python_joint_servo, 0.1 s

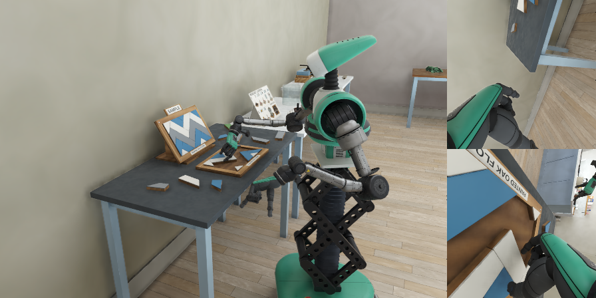R joints 19 43 -14 91 81 -70 -122, 524 -271 45, 67 8 -74, -35 91 -22, 39, tips 16 9 124, 15 84 125, 6 43 73, -10 40 63, -21 39 58. L joints -27 18 35 137 33 -64 -53, 360 436 112, 33 55 -76, -86 51 0, 72, tips 15 12 123, 15 -105 124, 6 -43 74, -10 -40 66, -22 -39 60. Torso joints 325. Base. Camera 392 1572 773, 7 -94 -35, -100 -6 -3
right.servo_j([0.340, 0.759, -0.240, 1.590, 1.410, -1.228, -2.132])
right.gripper.move(0.039)
right.move_thumb(0.016, 0.009, 0.124)
right.move_index(0.015, 0.084, 0.125)
right.move_middle(0.006, 0.043, 0.073)
right.move_ring(-0.010, 0.040, 0.063)
right.move_little(-0.021, 0.039, 0.058)
left.servo_j([-0.463, 0.318, 0.607, 2.398, 0.582, -1.112, -0.933])
left.gripper.move(0.072)
left.move_thumb(0.015, 0.012, 0.123)
left.move_index(0.015, -0.105, 0.124)
left.move_middle(0.006, -0.043, 0.074)
left.move_ring(-0.010, -0.040, 0.066)
left.move_little(-0.022, -0.039, 0.060)
torso.move(0.325)
base.move(0.000, 0.000, 0.000)

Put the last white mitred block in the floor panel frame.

right.servo_j([0.372, 0.748, -0.254, 1.633, 1.368, -1.223, -2.012])
right.move_ring(-0.010, 0.041, 0.065)
right.move_little(-0.021, 0.039, 0.059)
left.servo_j([-0.463, 0.319, 0.608, 2.397, 0.583, -1.111, -0.933])
left.move_index(0.015, -0.106, 0.124)
left.move_little(-0.021, -0.039, 0.060)
